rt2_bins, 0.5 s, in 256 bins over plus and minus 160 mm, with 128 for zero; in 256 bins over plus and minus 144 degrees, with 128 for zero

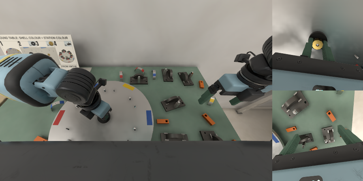R 353 -310 1005, 0 0 -100, -4 -100 0, 110. L 332 148 917, 1 0 -100, -49 -87 0, 27. Base. Head 0 54. Camera 185 0 1307, 59 0 -81, 0 -100 0

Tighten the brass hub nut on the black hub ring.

0 128 128 128 128 128 128 0 128 128 128 128 128 90 255 128 128 128 128 128
